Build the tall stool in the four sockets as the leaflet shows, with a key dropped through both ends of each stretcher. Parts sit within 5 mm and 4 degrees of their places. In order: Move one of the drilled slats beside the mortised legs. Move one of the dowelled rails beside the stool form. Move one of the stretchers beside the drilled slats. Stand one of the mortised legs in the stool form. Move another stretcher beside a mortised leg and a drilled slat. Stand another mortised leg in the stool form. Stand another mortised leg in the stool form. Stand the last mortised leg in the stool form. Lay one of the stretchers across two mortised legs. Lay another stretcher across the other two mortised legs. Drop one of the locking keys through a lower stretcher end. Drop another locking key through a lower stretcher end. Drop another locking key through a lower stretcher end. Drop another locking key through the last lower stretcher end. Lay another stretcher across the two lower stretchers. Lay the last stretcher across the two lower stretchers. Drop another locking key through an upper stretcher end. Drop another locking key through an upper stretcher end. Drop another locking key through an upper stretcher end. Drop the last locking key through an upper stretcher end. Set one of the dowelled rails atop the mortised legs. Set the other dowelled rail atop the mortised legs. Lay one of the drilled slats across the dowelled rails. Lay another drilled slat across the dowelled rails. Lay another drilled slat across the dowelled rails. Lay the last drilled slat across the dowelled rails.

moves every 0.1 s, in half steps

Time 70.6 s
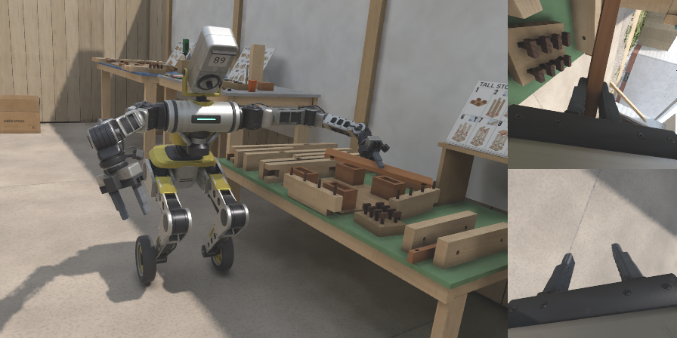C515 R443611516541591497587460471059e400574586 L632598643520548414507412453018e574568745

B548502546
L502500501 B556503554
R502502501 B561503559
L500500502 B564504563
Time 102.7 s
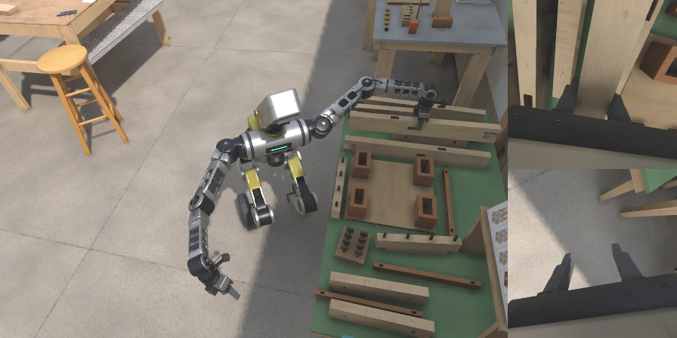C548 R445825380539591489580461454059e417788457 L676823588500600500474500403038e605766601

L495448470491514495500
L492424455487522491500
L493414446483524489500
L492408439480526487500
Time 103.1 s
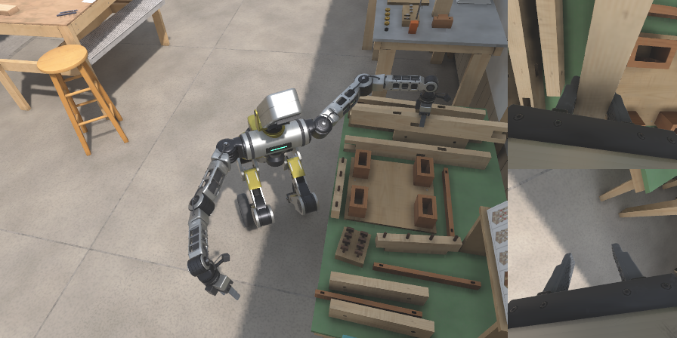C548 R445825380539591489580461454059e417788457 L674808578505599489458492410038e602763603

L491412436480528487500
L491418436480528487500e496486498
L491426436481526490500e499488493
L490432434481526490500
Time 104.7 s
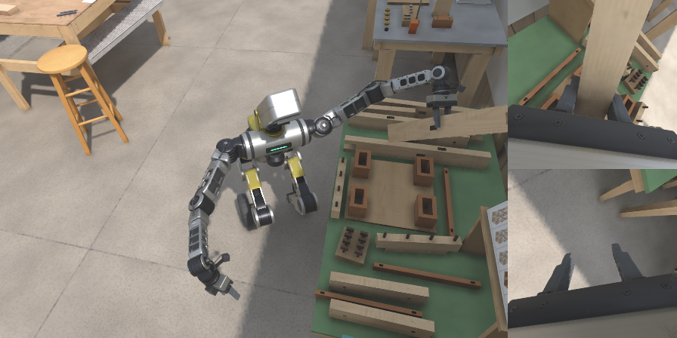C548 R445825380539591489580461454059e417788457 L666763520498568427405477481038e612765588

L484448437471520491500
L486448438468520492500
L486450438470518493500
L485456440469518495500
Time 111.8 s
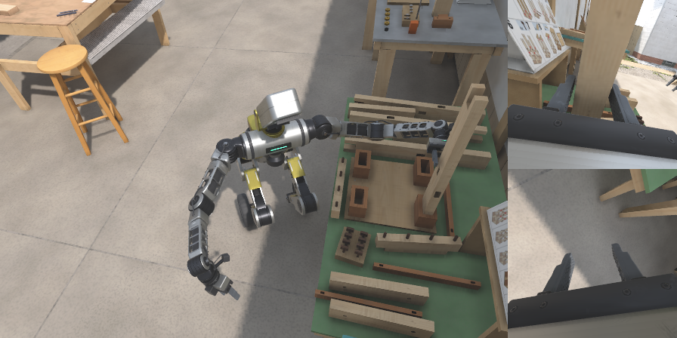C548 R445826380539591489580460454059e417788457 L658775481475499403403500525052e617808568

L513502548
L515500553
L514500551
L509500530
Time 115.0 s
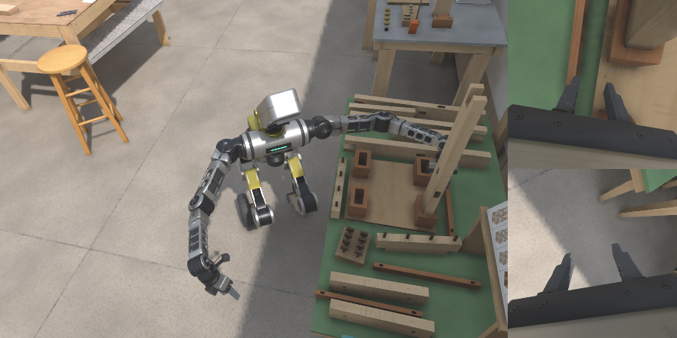C548 R445826380539591489580460454059e417788457 L679839501506593465407517531038e621793567

L526528489525488479500
L525528486525488479500
L525524486525488479500
L520518488523488483500
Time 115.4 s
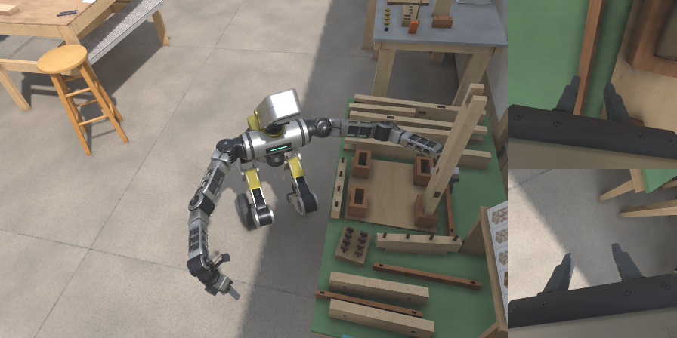C548 R445826380539591489580460454059e417788457 L684845498522596483407526527038e620799557

L515512492517490489500
L509506496508496493500
hold
L500500500501500498500
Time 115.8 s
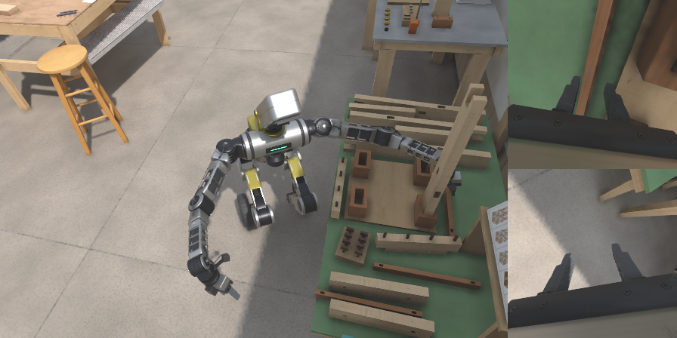C548 R445826380539591489580460454059e417788457 L686847497528596492408529525038e620800552

hold
L500500500
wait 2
L500502500
L503502499
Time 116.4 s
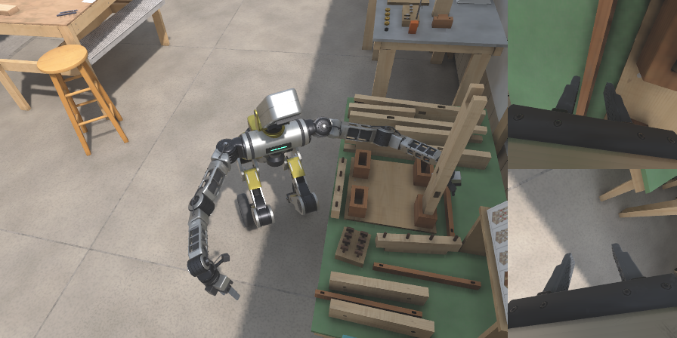C548 R445826380539591489580460454059e417788457 L686847497528596492408529525038e620800552

hold
L500500500
hold
hold
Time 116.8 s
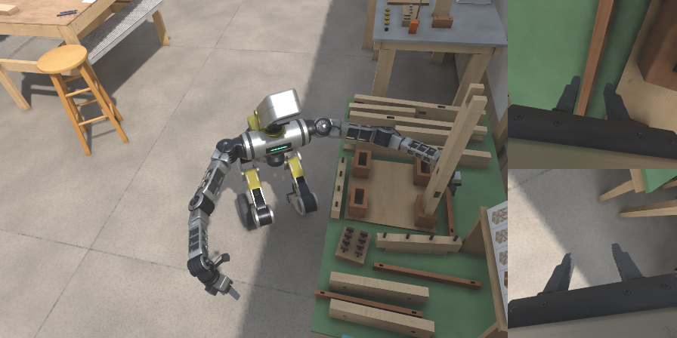C548 R445826380539591489580460454059e417788457 L687847497528596492408529525038e620801552

L505522498
L511542497
L514552494
L514544496
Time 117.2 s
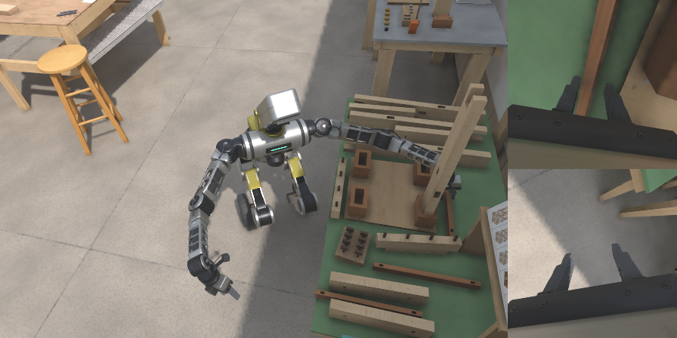C548 R445826380539591489580460454059e417788457 L689854496528596492408529525038e619803548

L511536497
L508526498
L505518498
L504514500
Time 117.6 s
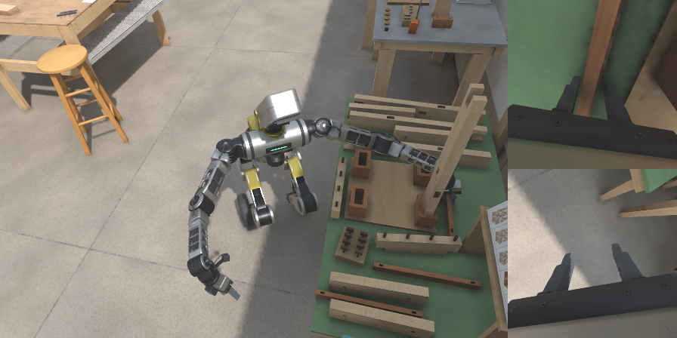C548 R445826380539591489580460454059e417788457 L690860496528596492408529525038e618805544

hold
L501502498
hold
hold
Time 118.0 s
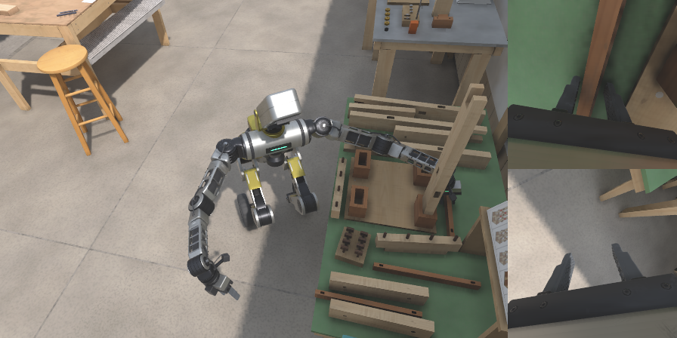C548 R445826380539591489580460454059e417788457 L691861496528596492408529525038e618805543

L499498502500500500496
L497496501500500500491
L497494501
L496496500500500500496
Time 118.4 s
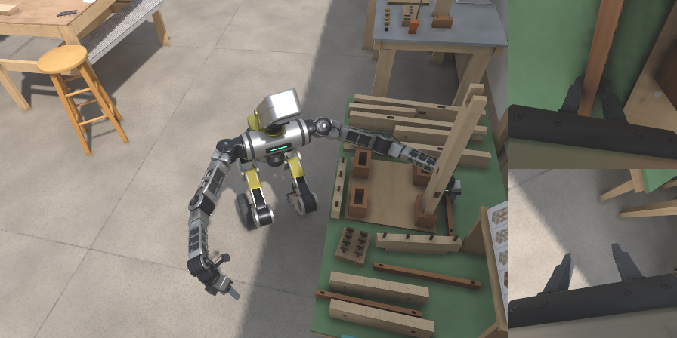C548 R445826380539591489580460454059e417788457 L690861496528596492408529525029e618805544

L496496503
L496496503500500500496
L497496501
L496496500
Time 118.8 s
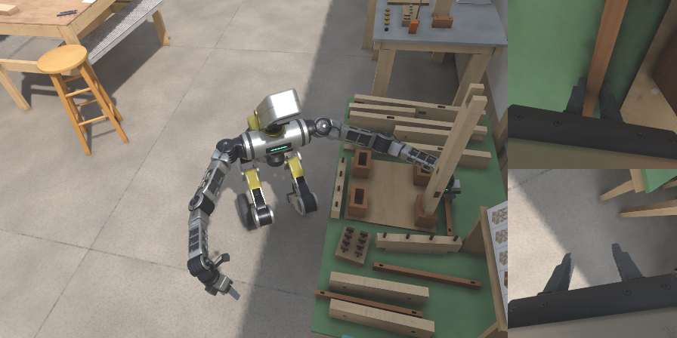C548 R445826380539591489580460454059e417788457 L690860496528596492408530525021e618805546

hold
hold
hold
L500500500500500500479
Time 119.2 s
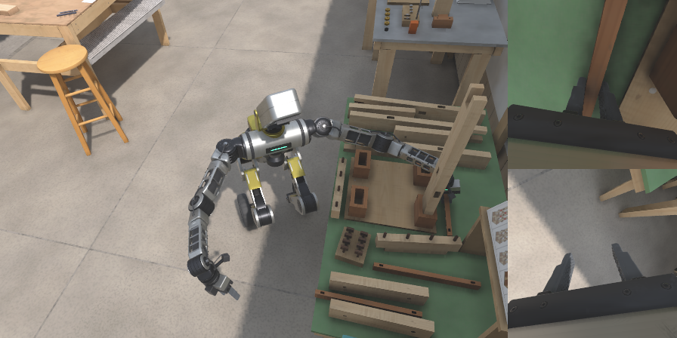C548 R445826380539591489580460454059e417788457 L689859496528596492408529525021e618805547

hold
hold
hold
L500494500
L500484500
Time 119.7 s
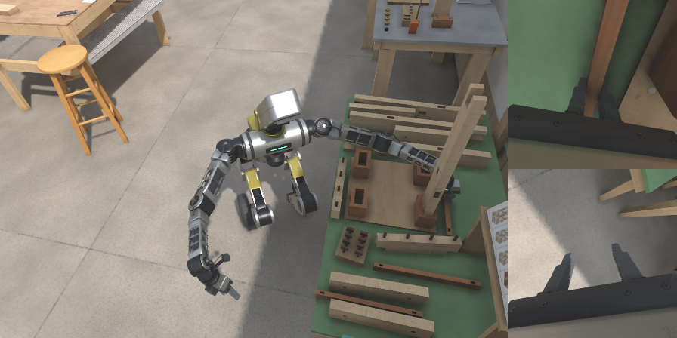C548 R445826380539591489580460454059e417788457 L689859496528596492408529525018e618805547

L502462501
L502440501
L500442500
L500470500
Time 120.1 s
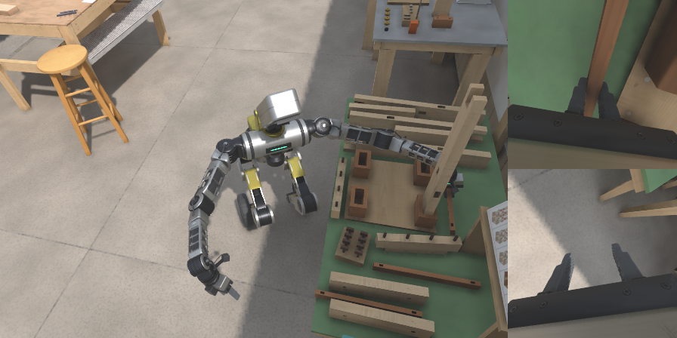C548 R445826380539591489580460454059e417788457 L689848496528596492408529525018e619801548

L500492500
hold
hold
L503478511500492500500
L507454524498482499500
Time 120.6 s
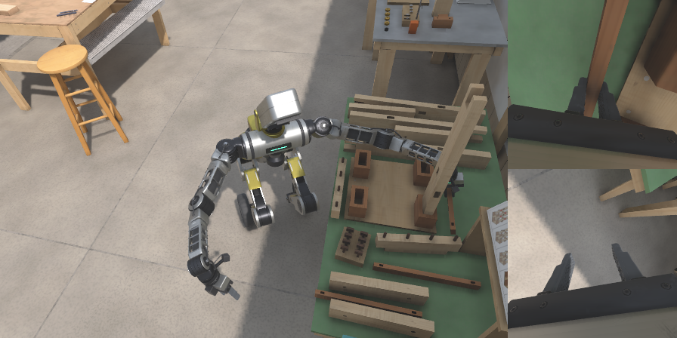C548 R445826380539591489580460454059e417788457 L689847497528596493407529523018e619801548

L511430538496474498500
L512424550496468498500
L512426558496466500500
L512436563496464500500
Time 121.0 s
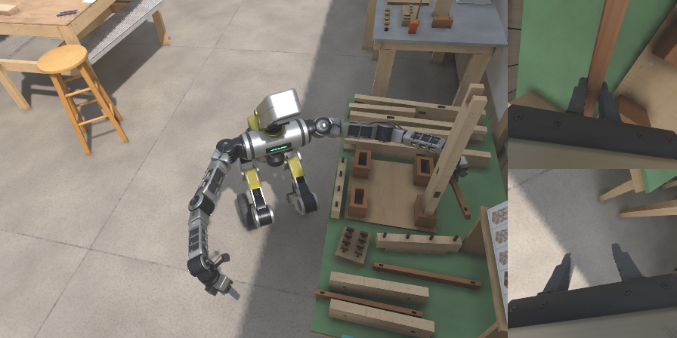C548 R445826380539591489580460454059e417788457 L692831507531595497405531501018e621795554

L512448566495464502500
L514460571496466503500
L514470576495466504500
L512476579494464506500
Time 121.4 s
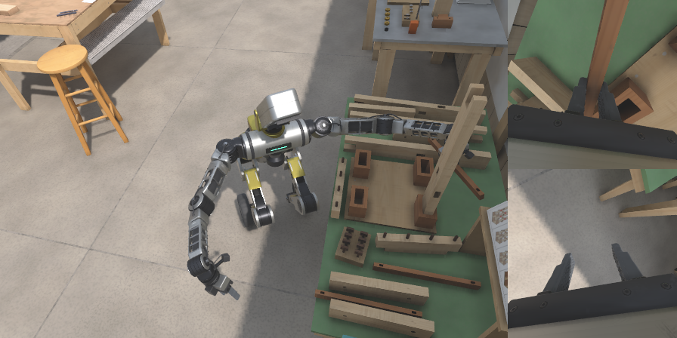C548 R445826380539591489580460454059e417788457 L695822522529596501407529475018e622790561

L509478580496464507500
L508482579496466507500
L505486580495466509500
L504488582495466509500
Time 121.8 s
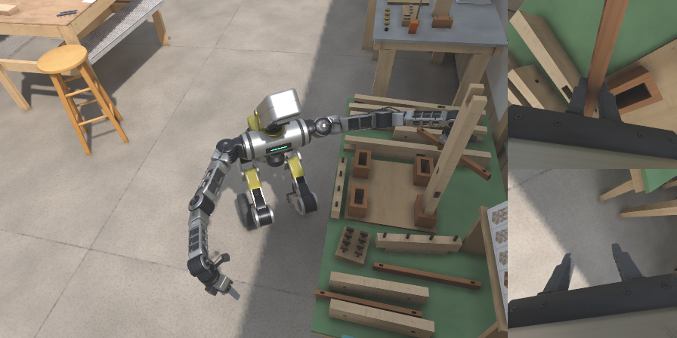C548 R445826380539591489580460454059e417788457 L696818540523597505416522451018e621786567

L499490579495466509500
L495494577495466509500
L493500576494466508500
L491506572494466508500
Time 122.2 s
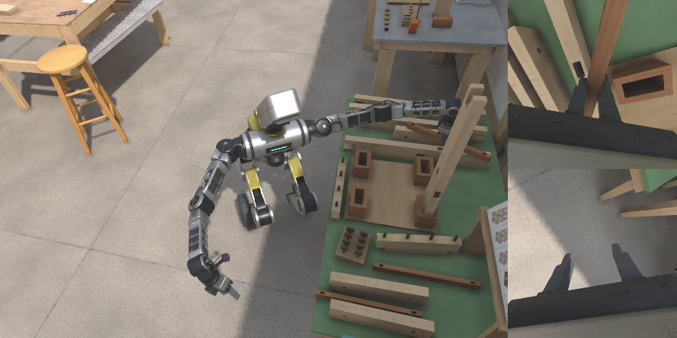C548 R445826380539591489580460454059e417788457 L696818556515599505430514430018e620780573

L485512569496466507500
L484520564495468509500
L482528563494468508500
L479536561494468508500
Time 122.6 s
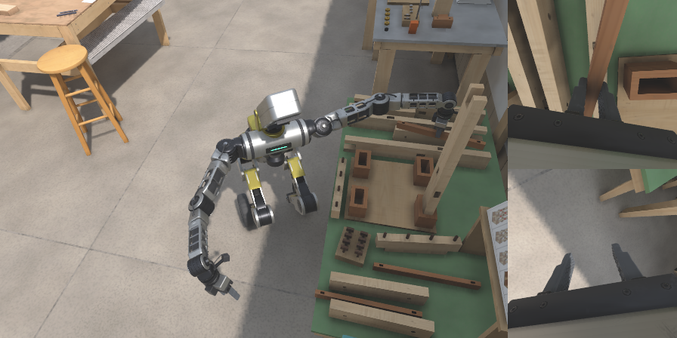C548 R445826380539591489580460454059e417788457 L693822571508600504449508414018e617774581

L475544559495468509500
L474548557495468509500
L475542546495474509500
L480538533496480507500
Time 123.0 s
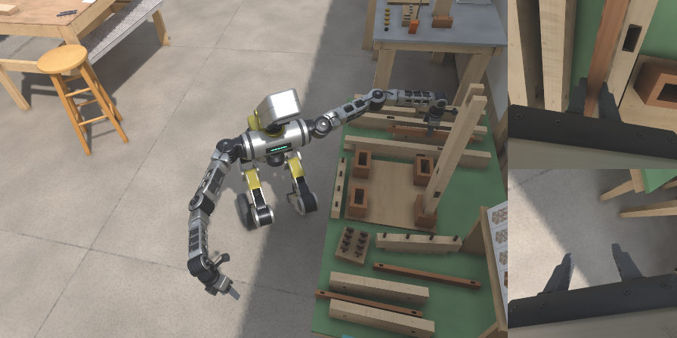C548 R445825380539591489580460454059e417788457 L687832582502600501470501405018e615774588

L491548518
L496562507
L498570499500500500500
L500568500
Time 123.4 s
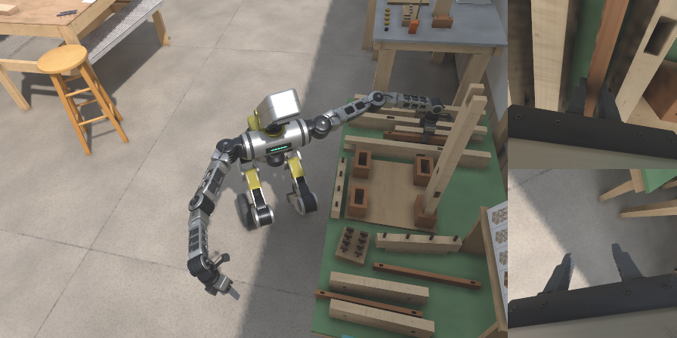C548 R445826380539591489580460454059e417788457 L686844584500600500474500403018e615777588

L500558500
L500548500
L500536500
L500526500
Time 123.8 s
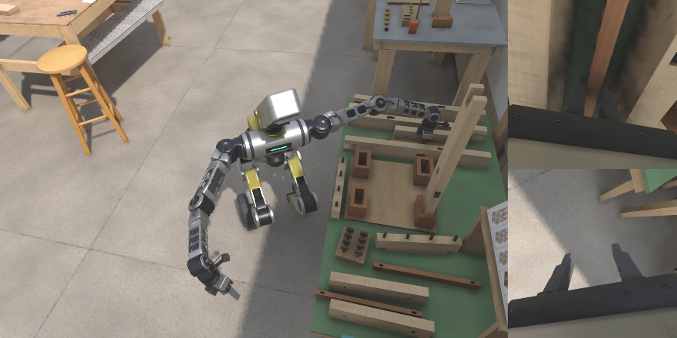C548 R445826380539591489580460454059e417788457 L686855584500600500474500403018e616781585

L500512500
L500504500
hold
hold
L500504500
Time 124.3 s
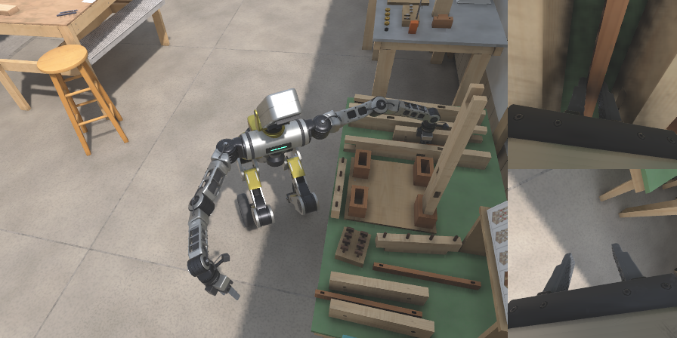C548 R445826380539591489580460454059e417788457 L686857584500600500474500403018e617782584

L502510501
L502512501
L501510498
L501506498
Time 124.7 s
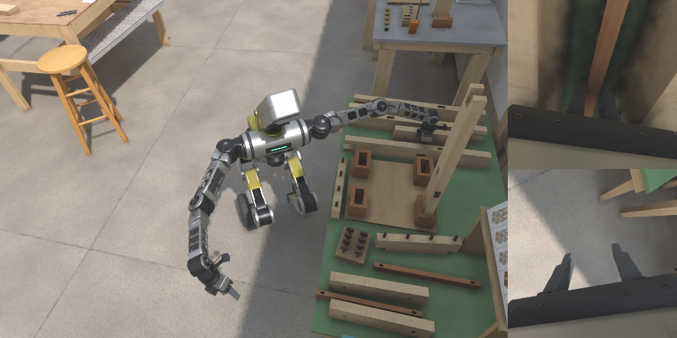C548 R445826380539591489580460454059e417788457 L686860584500600500474500403018e617783583

L500504500
hold
hold
L500504500500500500519
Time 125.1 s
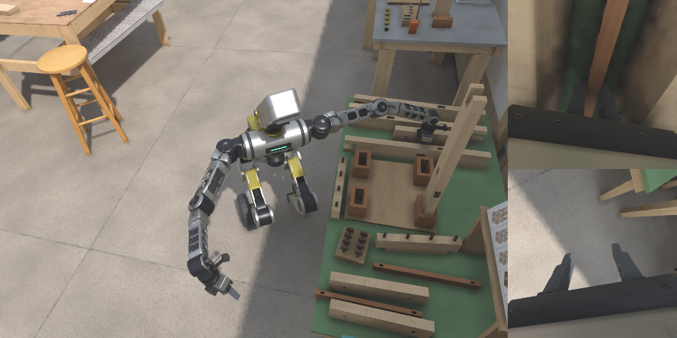C548 R445826380539591489580460454059e417788457 L686860584500600500474500403019e617783582

hold
hold
hold
L500498500
L500488500
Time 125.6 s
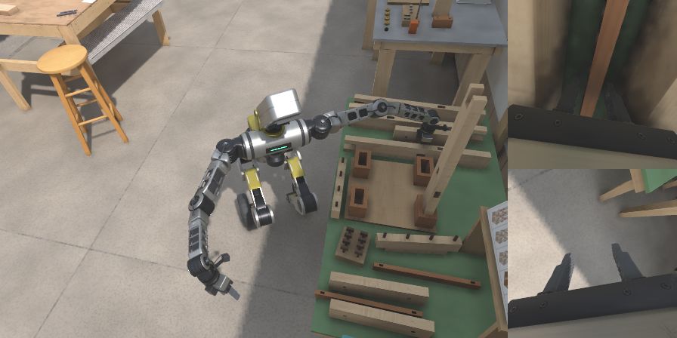C548 R445826380539591489580460454059e417788457 L686860584500600500474500403037e617783582

L500476500
L499458502
L500450500
L500464500
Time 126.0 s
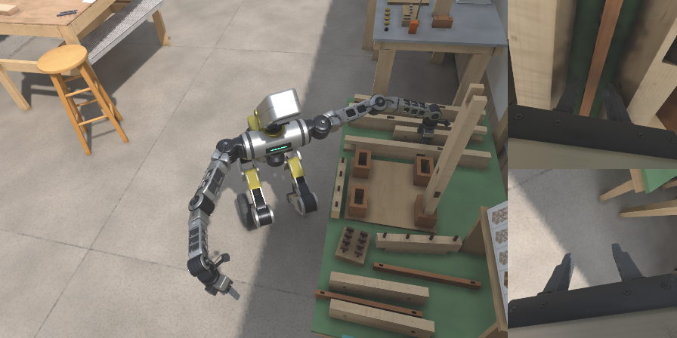C548 R445826380539591489580460454059e417788457 L686852584500600500474500403037e616780586

hold
L500500500
hold
L497498501
L487484507501506503500
